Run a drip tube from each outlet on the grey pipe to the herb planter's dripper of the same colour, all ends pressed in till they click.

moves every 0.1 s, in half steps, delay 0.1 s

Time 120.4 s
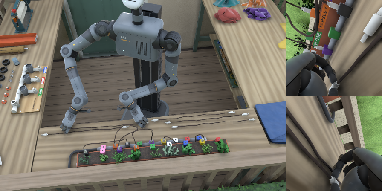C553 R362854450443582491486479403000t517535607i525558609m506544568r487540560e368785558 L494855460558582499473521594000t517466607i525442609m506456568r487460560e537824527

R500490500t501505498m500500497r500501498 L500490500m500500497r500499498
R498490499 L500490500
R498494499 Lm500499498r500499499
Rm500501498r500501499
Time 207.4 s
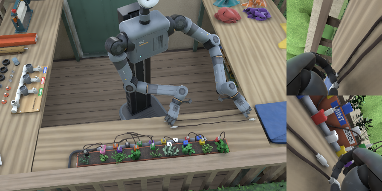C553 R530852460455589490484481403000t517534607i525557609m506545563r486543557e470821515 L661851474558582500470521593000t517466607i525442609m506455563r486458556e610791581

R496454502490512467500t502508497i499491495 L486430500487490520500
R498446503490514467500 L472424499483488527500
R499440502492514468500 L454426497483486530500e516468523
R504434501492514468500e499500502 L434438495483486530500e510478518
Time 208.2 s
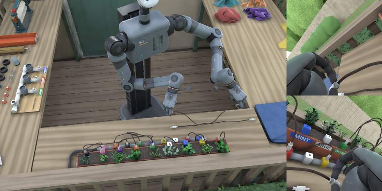C553 R532826460499598481456483412000t516534607i525556609m506545563r486543557e467822518 L638826472526596487446525580000t517465607i525443609m506455563r486457557e614783589

R526438500489514469500e527492499 L409486493481486528500t502491496
R527444489491514470500e525490488 L407486492481486528500t502492497
R526450474492514468500e517486466 L407486492483486530500
R525460459490512467500e506486454 L407486489483486530500
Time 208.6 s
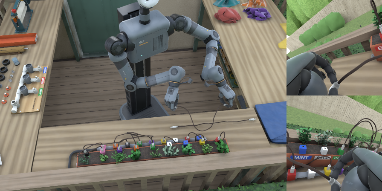C553 R539813459519595473443488419000t516534607i525556609m506545563r486543557e472820517 L618822470506597475433523570000t517465607i525443609m506455563r486457557e611789589

R519472445490512467500e501490465 L407488489481486528500
R513484437490514467500t503510496i499490494e500494481 L408488483481488528500
R512490434490514467500t503512495i499488492e499496490 L412488474482488531500
R509498434490514467500t504514494i499486491e497498493 L421490456482486531500
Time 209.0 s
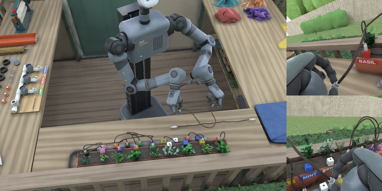C553 R543807446538585464433498425000t516534607i525556609m506545563r486543557e473818510 L597819466489592462422516560000t517465608i525443609m506455563r486457557e605798587

R508504433490514467500t504516492i499485489e494500494 L432492439481486528500t502490495i499511493
R505510429490512467500t505517491i499483488e485500483 L449496424481486528500t503488494i499512492
R505516429489512466500t505518490i499482487e471496467 L466500413481488528500t503487493i499514491
R505522437489514466500t505518491e461494458 L480514413481488528500t504485492i499515489
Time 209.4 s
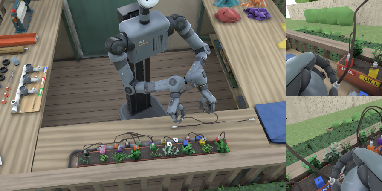C553 R545807431553571454427510432000t516535607i525556609m506545563r486543557e472818507 L584817452474582448413505550000t517465607i525443609m506455563r486457557e596806576

R506530444490514467500e460492459 L486536419481486528500t504483491i499517488
R503538454494510477500e463490462 L489560440481486528500t504482490i499518487
R502540463e470488466 L493576467481486528500
R501538477499500497500t506514493i499484489e480490475 L499578490480486530500
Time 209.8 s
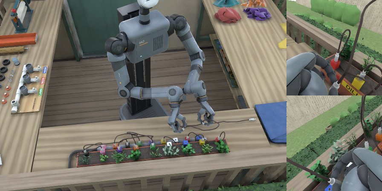C553 R547813420561557445425520438000t515536606i525556609m506545563r486543557e464816499 L580825436464567435409492541000t517465607i525443609m506455563r486457557e587811565

R502536487t506512494i499486490 L501572503479486529500
R500530493t505508497i499490493m500500499r500501499 L501558510484490521500
R499524497t504506498i499491494 L499540509t504487493i499514490r500499499
R498516499 L499524504499498502500t503491496i499510493m500499499
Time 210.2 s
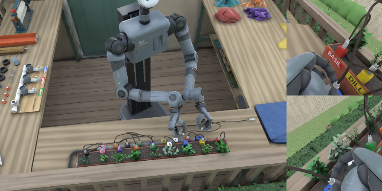C553 R547819416561557445425521437000t516536607i525556609m506545563r486543556e461815496 L580838436459552425409480536000t516465607i525443609m506455563r486457557e577817570

R500508500t504507497 Lt502493497i499509495
Lt502492497
L502502501
hold
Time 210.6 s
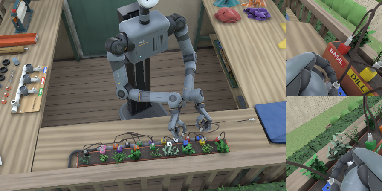C553 R547821416561557445425521437000t517535607i525556609m506545562r486544556e461815496 L580840436460552425409480535000t517465608i525443609m506454562r486456556e575818571

R500502500
hold
R498502499 L501502498
hold
hold
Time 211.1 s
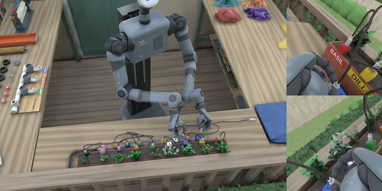C553 R547821416561557445425521437000t517535607i525556609m506545562r486544556e461815496 L580840436460552425409480535000t517465608i525443609m506454562r486456556e576818571

R500502500
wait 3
R507502493496500495500 L496502488
R512504486491500492500 L493504478501500498500
R513506480489500488500 L493504481
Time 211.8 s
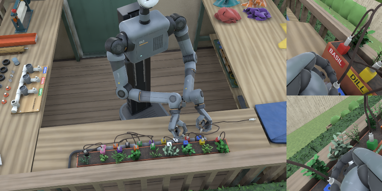C553 R548820415563554444425521437000t517534607i525556609m506545562r486544556e461815496 L580840435460552425409480535000t517465608i525443609m506454562r486456556e575818570

R513506480489500488500 L498504492
R515504481489500488500 L496502488
R515504484489500488500 L493504478503500499500
R510508488489500488500 L492508476
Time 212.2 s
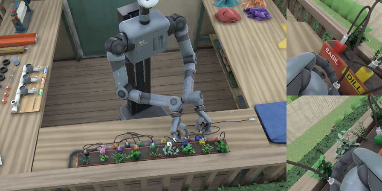C553 R551821411567544440427522435000t517534607i525556609m506545562r486544556e461815496 L579840431460553425408480535000t517465608i525443609m506454562r486456556e574817566

R507514490489500491500 L493512481
R503512495494500494500 L495510490
Le505496496
hold
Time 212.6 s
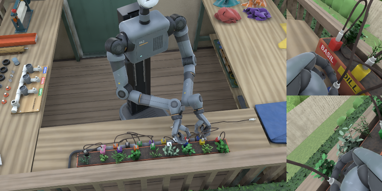C553 R553822409569536437428523434000t517534607i525556609m506545562r486544556e461815496 L577842428460554426408480535000t517465608i525443609m506454562r486456556e573817562

hold
R497504501 L502504501
hold
R499506502
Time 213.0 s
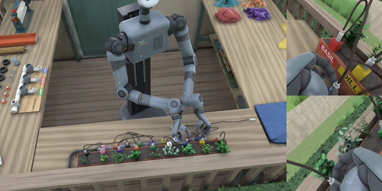C553 R552822409569536437428523434000t517534607i525556609m506545562r486544556e461815496 L578842428460554426408480535000t517465608i525443609m506454562r486456556e574816562

R499506502
R499508502 L500504500
R499510502e494498494 L500506500
R497514501501500503500 L500510500
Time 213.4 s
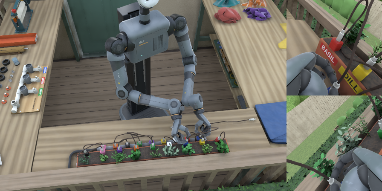C553 R552823409569536437428523434000t517534607i525556609m506545562r486544556e461815496 L578842428460554426408480535000t517465608i525443609m506454562r486456556e574816562

R497512501504500505500 L499512502
R499510502510500514500 L499518502t502491496i499510493m500501501r500501501
R499508502514500519500 L498518499t502492497i499509494
R499504502510500514500 L500512500
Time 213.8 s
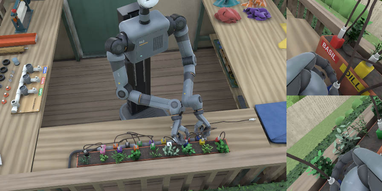C553 R552826410566544439427521435000t518534607i525556609m506545562r486544556e461815495 L577845428460554426408480535000t517466608i525443609m506455563r486457556e573817562

hold
R499504502502500501500 L500504500
hold
Rt501510496i499490493m500500501r500499501
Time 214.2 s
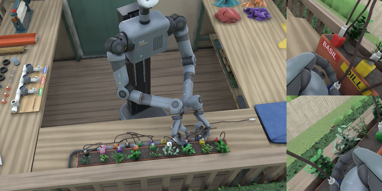C553 R552826410564549441426520436000t518534608i525557609m506545562r486544556e463814495 L577846428460554426408480535000t517466608i525443609m506455563r486457557e572817562

Rt502511495i499489492 Lt502490495i499510494
Rt502513494i499487491 Lt502491496i499509495
Rt503515493i499485490 Lt502489495i499510494
Rt503517492i499484488 Lt502487494i499512492
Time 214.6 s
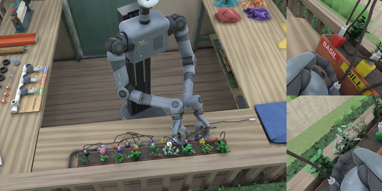C553 R552826410564549441426520436000t517534608i525556609m506545563r486543557e463814495 L578846428460554426408480535000t517466608i525443609m506455563r486457557e572817562

Rt504518491i499482487 Lt503485493i499514491
R500504500t502513494i499487491 Lt502489495i499510494
Rt501504499i500496498 Lt501497499i500503499
R500506500t500499500i500501500 L500506500t500501500i500499500
Rt500498500 Lt500502500i500498500
Rt500497500i500502500 Lt500503500i500497500
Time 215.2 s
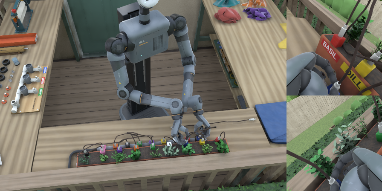C553 R552826410564549441426520436001t517534608i525557609m506545563r486543557e463814495 L577846428460554426408480535001t517466608i525443609m506455563r486457557e572817562

R501498498504500498500t500497500i500503500 L499498497502500504500t500503500i500497500
R501490498509500497500t500495500i500506500m500499502r500499502 L499490497505500508500t500503500i500496500
R503482499516500494500t500497500m500500506r500499505 L499482497506500513500m500501505r500501504
R503480499519500493500t500499500m500500506r500498506 L499480497506500516500m500500506r500502506
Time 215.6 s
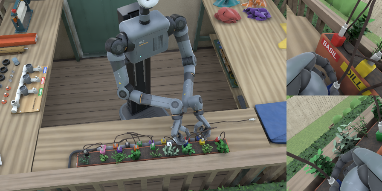C553 R552826410565550443426523437006t517530608i525561610m506545564r487542557e463814495 L577845428459554427409477534006t517470608i525439609m506455563r486457557e573816562

R500488500513500494500t500501500m500500506r500498506 L499488497505500510500i500499500m500499507r500502507
R500498500i500500499m500500505r500499505 Lm500500506r500501505
Rm500499505 Lm500501505r500500504
Rr500500502 L500500500
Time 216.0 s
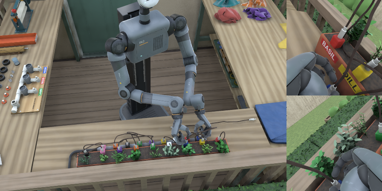C553 R552823410567553447427532439008t517529608i525564609m506544571r487540564e465814495 L577842427455553428411469533008t517471608i525437609m506455571r487460564e575815560

Rm500500502r500500501 Lm500500502r500500502
Lt500499499
R500500500t500504500i500496500 L500500500t500495499i499505500
R500498500 L499496502
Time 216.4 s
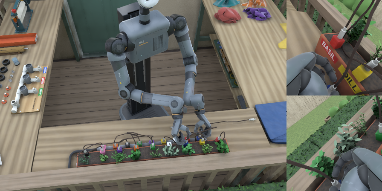C553 R552823410567553447427532439008t517529608i525564609m506544575r487540566e465813494 L577842427455553428411469533008t517471608i525437609m506456575r487460567e575815560

Rt500504500i500495500 Lt500496500i499505500
Ri500495500 L500502500i499505500
Rt500502500i500495500 L500506500t500498500i499505500
Rt500502500i500495500 Lt500497500i499505500
